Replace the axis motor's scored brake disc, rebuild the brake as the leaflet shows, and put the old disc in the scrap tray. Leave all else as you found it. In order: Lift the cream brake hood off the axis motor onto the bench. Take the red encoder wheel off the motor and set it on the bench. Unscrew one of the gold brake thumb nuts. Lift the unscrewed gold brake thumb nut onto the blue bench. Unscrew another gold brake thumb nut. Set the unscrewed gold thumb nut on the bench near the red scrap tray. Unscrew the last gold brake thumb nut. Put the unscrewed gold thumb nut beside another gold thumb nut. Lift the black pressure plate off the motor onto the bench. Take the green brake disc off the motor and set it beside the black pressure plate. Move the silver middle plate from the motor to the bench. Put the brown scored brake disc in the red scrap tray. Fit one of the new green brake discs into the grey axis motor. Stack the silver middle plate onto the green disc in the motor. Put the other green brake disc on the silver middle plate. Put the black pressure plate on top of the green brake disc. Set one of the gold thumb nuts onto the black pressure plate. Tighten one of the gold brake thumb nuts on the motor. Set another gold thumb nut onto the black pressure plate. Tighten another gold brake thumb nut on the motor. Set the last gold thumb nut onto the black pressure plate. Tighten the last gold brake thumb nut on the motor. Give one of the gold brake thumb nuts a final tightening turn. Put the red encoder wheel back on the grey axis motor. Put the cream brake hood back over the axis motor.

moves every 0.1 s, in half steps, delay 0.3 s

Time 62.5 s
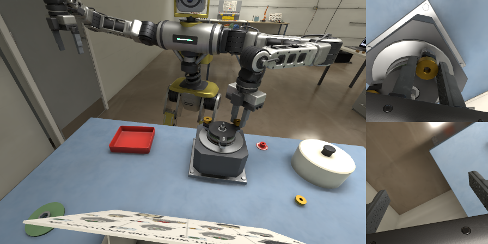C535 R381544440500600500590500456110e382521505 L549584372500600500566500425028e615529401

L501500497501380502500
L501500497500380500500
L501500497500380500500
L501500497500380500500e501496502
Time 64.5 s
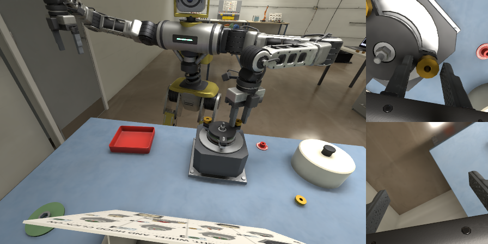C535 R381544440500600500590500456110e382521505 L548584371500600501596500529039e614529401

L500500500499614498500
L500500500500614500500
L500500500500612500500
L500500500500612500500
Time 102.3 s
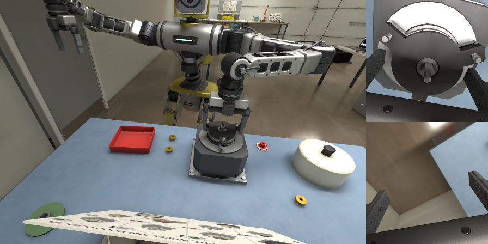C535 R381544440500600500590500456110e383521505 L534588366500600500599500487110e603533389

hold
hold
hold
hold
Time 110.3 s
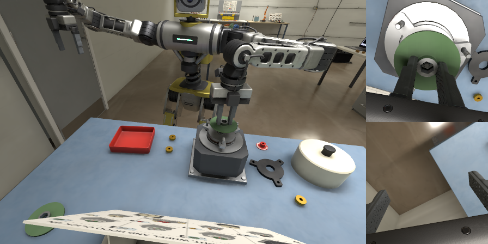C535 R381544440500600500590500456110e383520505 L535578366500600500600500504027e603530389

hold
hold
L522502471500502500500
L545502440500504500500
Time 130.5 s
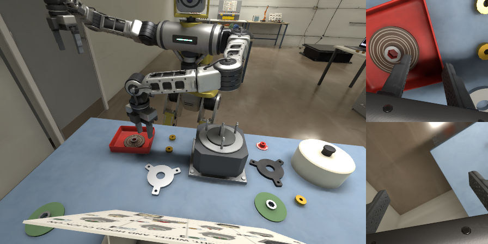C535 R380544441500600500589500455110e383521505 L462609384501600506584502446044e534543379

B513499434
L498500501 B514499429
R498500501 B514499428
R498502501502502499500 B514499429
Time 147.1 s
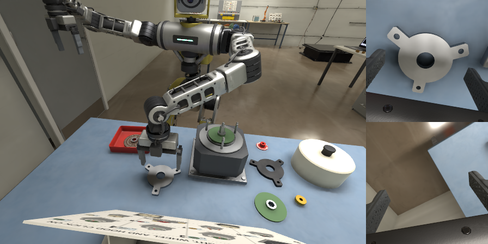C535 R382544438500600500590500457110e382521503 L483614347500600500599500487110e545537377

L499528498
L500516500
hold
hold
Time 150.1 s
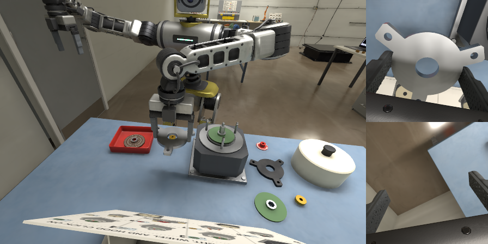C535 R382544438500600500590500457110e382521503 L493583349500600500599500486091e559519377

L592486538
L593492540e593500537
L591498541e589506542
L587504539e584512545
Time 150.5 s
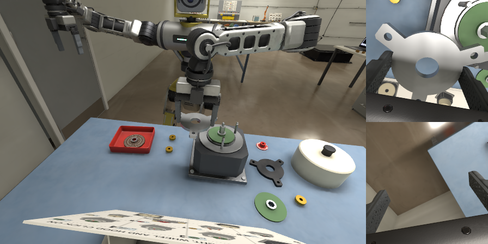C535 R382544438500600500590500457110e382521503 L510573356500600500599500486091e578515380

L563526528e559522533
L537544517e534522519
L515534509e514512507
L504510502
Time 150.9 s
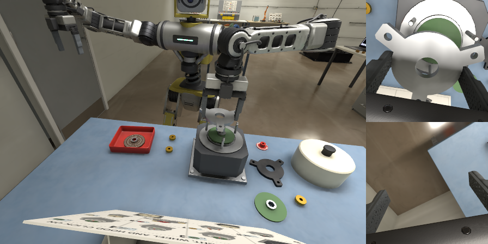C535 R382544438500600500590500457110e382521503 L532574364499600500599500486091e598516389

hold
hold
L500506500
L498514501
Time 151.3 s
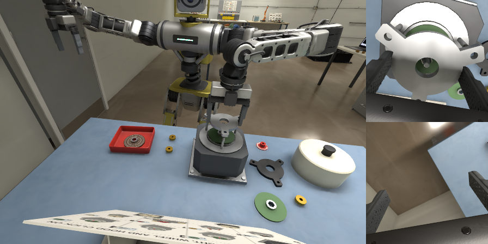C535 R382544438500600500590500457110e382520503 L535580366500600500599500486091e602519391

L498520501
L500522500
L501528502
L500534500
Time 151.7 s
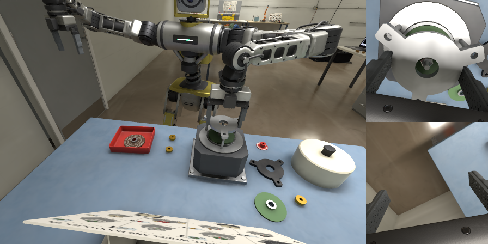C535 R382544438500600500590500457110e382521503 L534582366500600500599500486091e602520391

L500532500
L500522500
L498510501
hold
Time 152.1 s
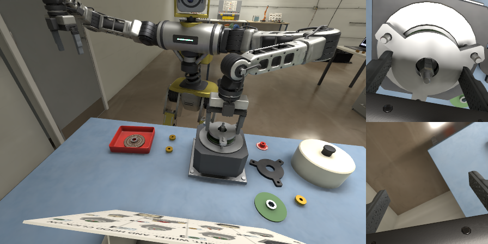C535 R382544438500600500590500457110e382521503 L535590366500600500599500486091e602522390

L500500500
hold
L501504502500500500519
hold
L500502500
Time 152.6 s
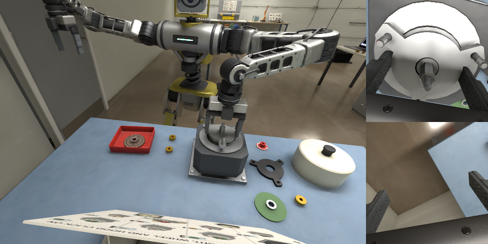C535 R382544438500600500590500457110e382521503 L534592366500600500599500486091e601524389

hold
hold
hold
L500466500
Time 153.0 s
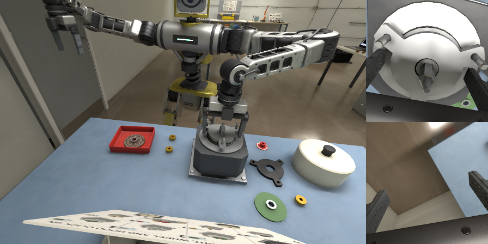C535 R382544438500600500590500457110e382521503 L534592366500600500599500486110e601524389

L502430499500500500460e505472508
L507410493500500500460e508466512
L517414482500502500460e508474512
L536444456500504500465e513488513
L557478430500506500500
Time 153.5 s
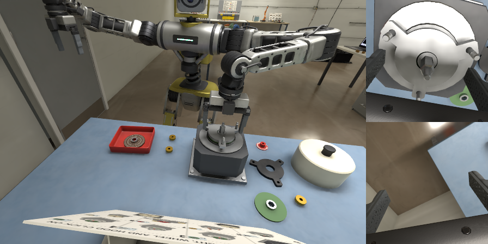C535 R382544438500600500590500457110e382521503 L535585366500600500599500486110e602521390

L568500420500506500500
L569506419500508500500
L568514420499508498500
L565524420499508498500
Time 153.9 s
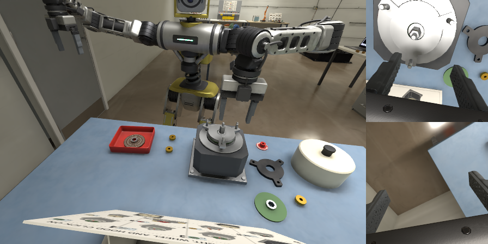C535 R382544438500600500590500457110e382521503 L542572357499600500599501483055e604518393

L559542426499506498500
L555558434499506498500e482512483
L548574442499508498500
L538584452498508501500
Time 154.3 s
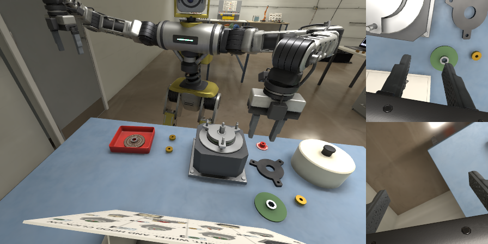C535 R382544438500600500590500457110e382521503 L556575339499600501597501478045e605521392

L528596465498508501500
L516600477497508499500
L508596487
L501582494e482528488
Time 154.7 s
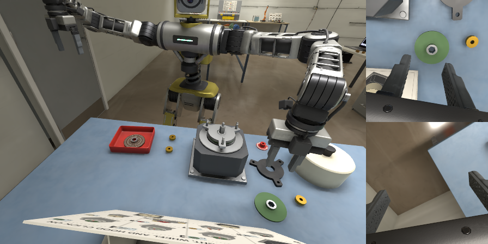C535 R382544438500600500590500457110e382521503 L567590326499600501596501473045e601526389

L499546498
L498514501
hold
L500500500500502500500
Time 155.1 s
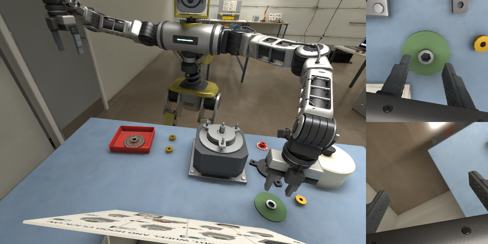C535 R382544438500600500590500457110e382521503 L569610323500600500595501469045e597533386

hold
L500500500500500500500
L502502499
L499518491
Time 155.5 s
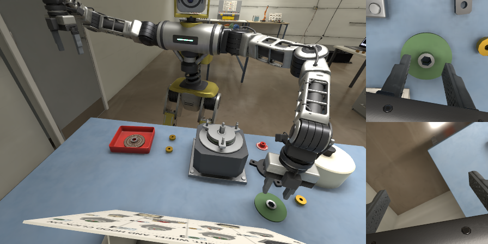C535 R382544438500600500590500457110e382521503 L569612323500600500595500469045e596534386

L496536483
L495538484
L496532491
L498528497
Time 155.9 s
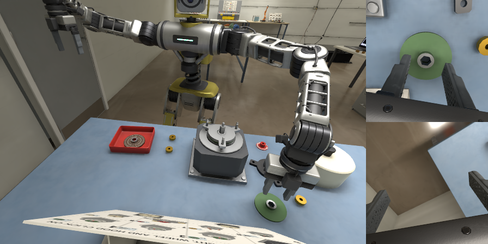C535 R382544438500600500590500457110e382521503 L569613322500600500595500469045e595535385

L500526500
L500516500
hold
hold
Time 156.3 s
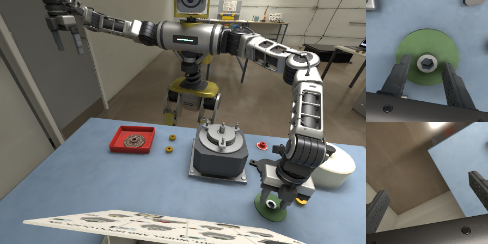C535 R382544438500600500590500457110e382521503 L568621320500600500595501469045e591539383

L500500500500500500472
hold
hold
hold
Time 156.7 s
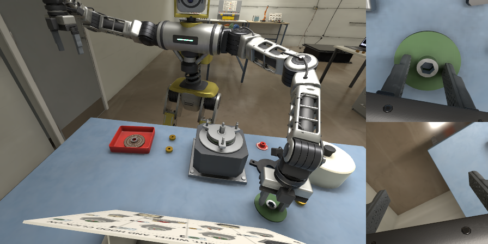C535 R382544438500600500590500457110e382521503 L568623320500600500595500469045e590540383

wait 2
L502470499
L502438499
L500422500e519460507
L498430501e513462506
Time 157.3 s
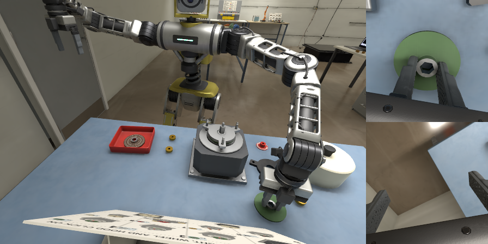C535 R382544438500600500590500457110e382521503 L568623320500600500595500469027e590540383

L500456500
hold
hold
hold
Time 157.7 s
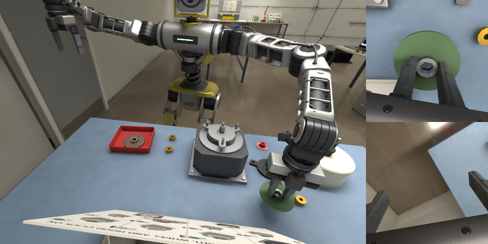C535 R382544438500600500590500457110e382520503 L568607320500600500595500469027e594533384

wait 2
L496470505500498500500
L490438511500496500500
L486416519500494500500
L480412527500494500500
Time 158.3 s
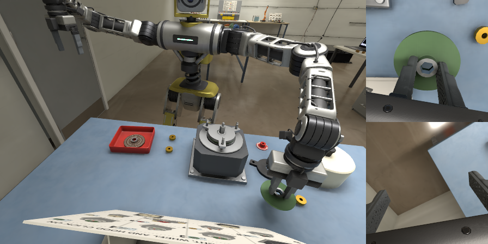C535 R382544438500600500590500457110e382520503 L568607320500600500595500469027e594532384

L472416537500494500500
L466422546502494499500e519466519
L459432555502494499500e515468516
L454442561503492501500
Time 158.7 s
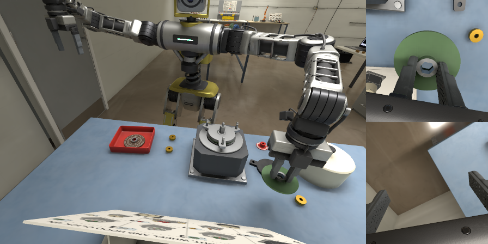C535 R382544438500600500590500457110e382520503 L565591324499600500596500472027e599526387

L448458570501492502500
L444472575501494502500
L440486577502494499500
L439494578503494501500
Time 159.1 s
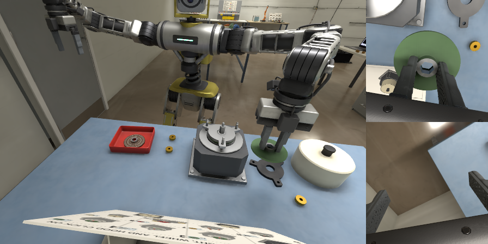C535 R382544438500600500590500457110e382521503 L557576335500600500597500477027e603520391

L439498578501494502500e494488499
L442502576501494502500
L454520561
L470538538502498499500
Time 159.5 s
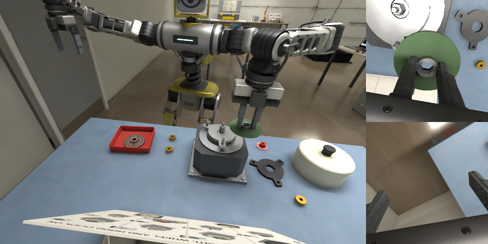C535 R382544438500600500590500457110e382521503 L545571352500600500598500482027e604519393

L486530519
hold
hold
hold
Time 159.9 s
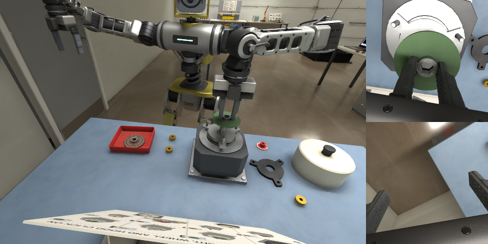C535 R382544438500600500590500457110e382521503 L535576365500600500599500485027e602518391

hold
hold
L499508498
L499516498
L500518500
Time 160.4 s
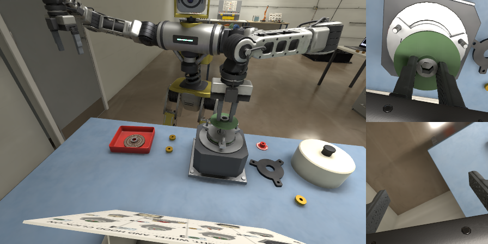C535 R382544438500600500590500457110e382521503 L535577366500600500599500485027e602518391

L501518502
L500518500
L500520500
L500524500
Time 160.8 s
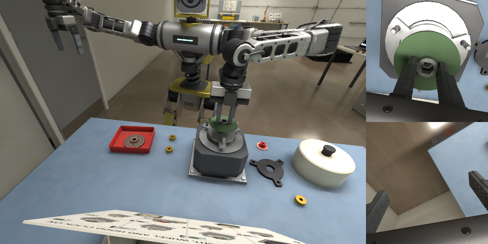C535 R382544438500600500590500457110e382521503 L534580366500600500599500485027e602519391

L500530500498498501500
L500526500
L500518500
L500510500
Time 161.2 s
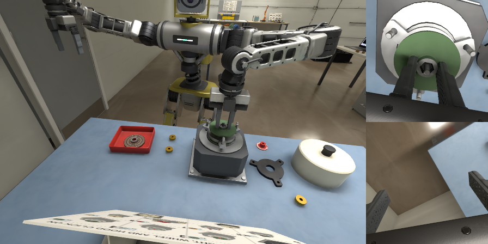C535 R382544438500600500590500457110e382521503 L535585366500600500599500486027e602521390

hold
hold
L500504500500500500517
hold
hold
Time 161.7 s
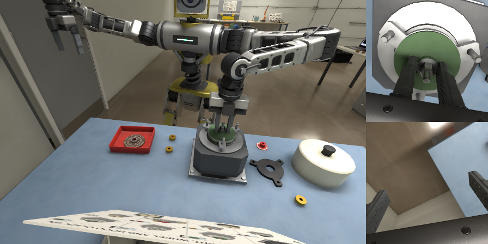C535 R382544438500600500590500457110e382521503 L535588366500600500599500486027e602522390

hold
hold
hold
L502472499
L504440500502500499540e505472508
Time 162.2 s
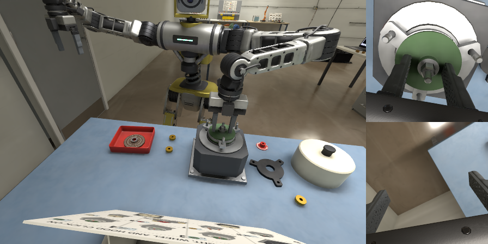C535 R381544438500600500590500457110e382521503 L534588366500600500599500486044e602522390

L517422496500500500540
L536428496500498500540
L564456492500494500526
L587486487500492500500
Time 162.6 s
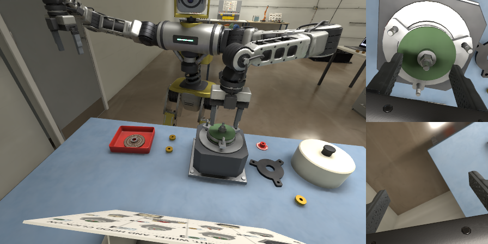C535 R382544438500600500590500457110e382521503 L535582366500600500599500486065e602520391

L598502486500492500500
L600506485502492499500
L598512486502492499500
L594522487500492500500
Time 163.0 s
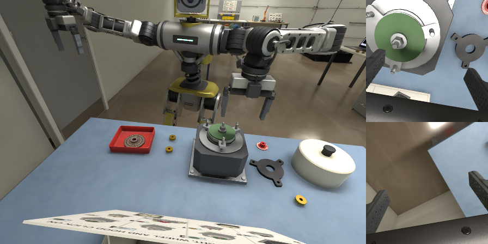C535 R382544438500600500590500457110e382521503 L550572363499600500600501491110e611520398

L581546488499490498500
L566570488499490498500
L549584492500492500500
L537590495500492500500
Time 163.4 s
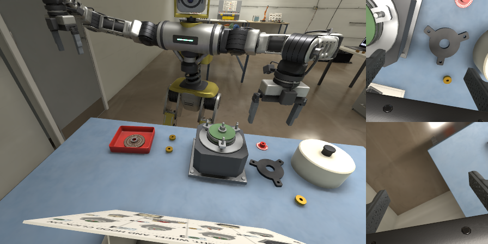C535 R382544438500600500590500457110e382521503 L571576360499600500600501497110e621527410

L524596496
L513596499499496498500
L504586500
L502572499
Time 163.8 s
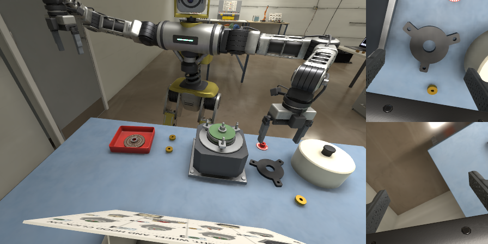C535 R382544438500600500590500457110e382521503 L581595358499600500600501503110e624531415

L500542500
L500514500
hold
hold
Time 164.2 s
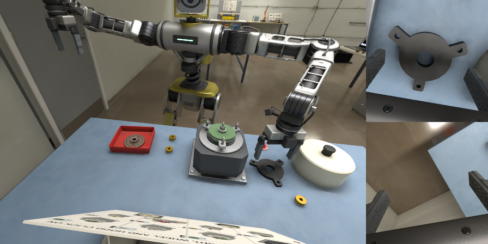C535 R382544438500600500590500457110e382521503 L582612358500600500600500504110e623533413

L501518490e493494485
L500536481e484492472
L501538483
L502532492
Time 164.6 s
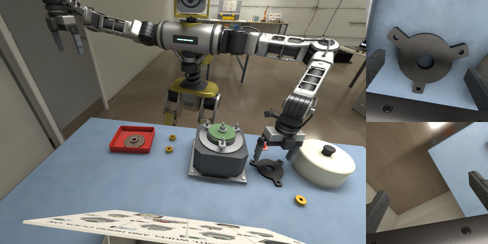C535 R382544438500600500590500457110e382521503 L582613358500600500600500504110e623533412

L501528497
L499526498
L500516500
hold
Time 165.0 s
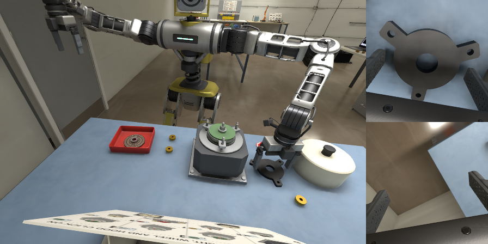C535 R382544438500600500590500457110e382520503 L582621355500600500600500504110e620532407

hold
L500500500500500500470
hold
hold
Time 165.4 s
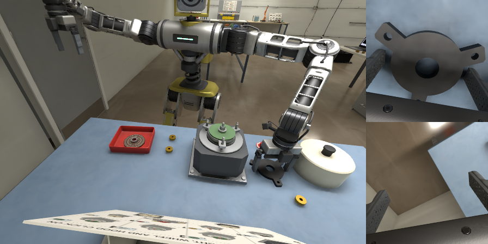C535 R382544438500600500590500457110e382520503 L582624355500600500600500504110e619533406

hold
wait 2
L500468500
L500436500
L498418497
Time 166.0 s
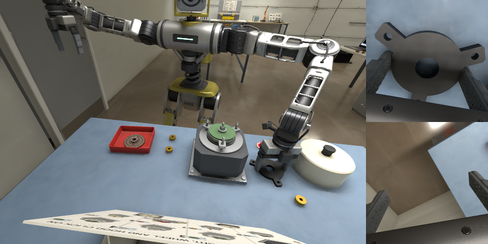C535 R382544438500600500590500457110e382520503 L582624355500600500600500504091e619533406

L497422499
L500450500
L500482500
hold
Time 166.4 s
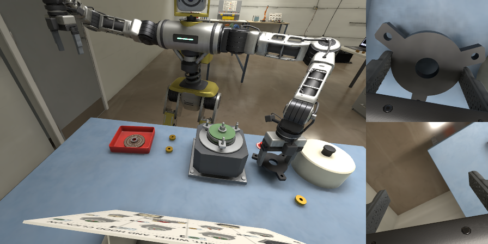C535 R382544438500600500590500457110e382520503 L583614355500600500600500504091e621532410

hold
L500460500
L496424500500502500500
L482402502500504500500
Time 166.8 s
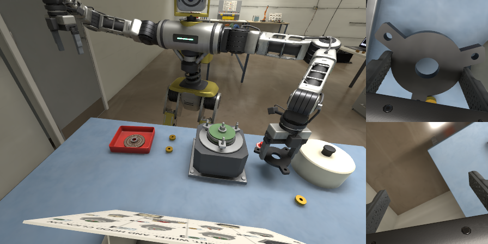C535 R382544438500600500590500457110e382520503 L582608355500600500600500504091e622531411

L468398506500506500500
L456398509500508500500
L444406513500508500500
L426428515500508500500
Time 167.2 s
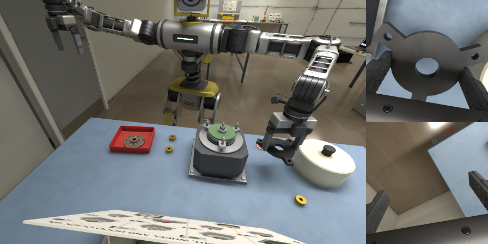C535 R382544438500600500590500457110e382520503 L581595355500600500600500503091e623530413

L408452519500510500500e467470457
L397472521501510502500e462468453
L394482521500508500500e455468448
L393492522500508500500e445468445
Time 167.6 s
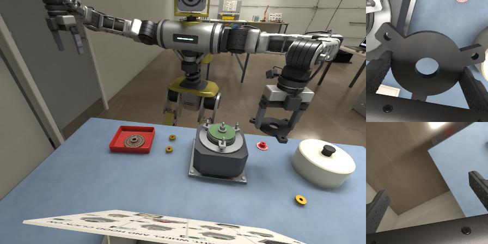C535 R382544438500600500590500457110e382520503 L569576358500600500600500497091e620527408

L398502523501508502500e443474449
L423524517499506503500
L452544510498504501500
L480534506500502500500
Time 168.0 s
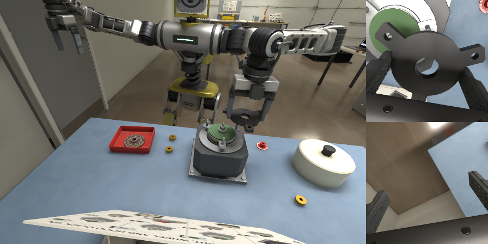C535 R382544438500600500590500457110e382521503 L546572363500600500600500490091e610520397

L494510502
hold
hold
L502504499
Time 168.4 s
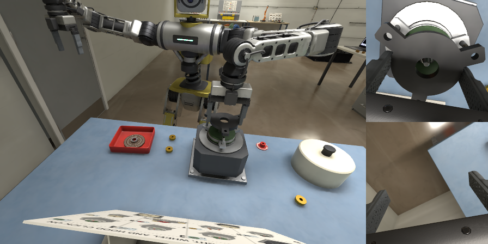C535 R382544438500600500590500457110e382521503 L535580366500600500599500487091e602519391

L502512499
L500514500
L498514501
L499518503
